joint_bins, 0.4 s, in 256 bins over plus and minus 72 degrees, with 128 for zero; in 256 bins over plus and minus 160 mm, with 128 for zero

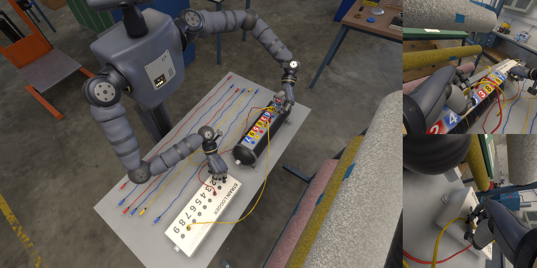R joints 33 21 -73 104 -10 -104 55, 459 -117 70, 2 -51 -86, 100 -1 3, 1, tips 17 34 106, 19 56 108, 7 45 63, -10 42 57, -22 42 52. L joints 53 68 -75 82 147 -49 -28, 509 284 194, -29 -72 -63, -93 38 0, 1, tips 17 -35 106, 19 -57 107, 6 -45 63, -10 -43 56, -22 -42 51. Torso joints 818. Base. Camera 661 -359 978, -38 37 -85, 78 63 -8

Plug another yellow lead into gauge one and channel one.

130 128 130 132 129 125 126 0 129 133 125 129 123 124 128 127 130 128 128 129 129 127 129 128 128 128 128 128 128 128 0 128 128 128 128 128 128 128 128 128 128 128 128 128 128 128 128 128 128 128
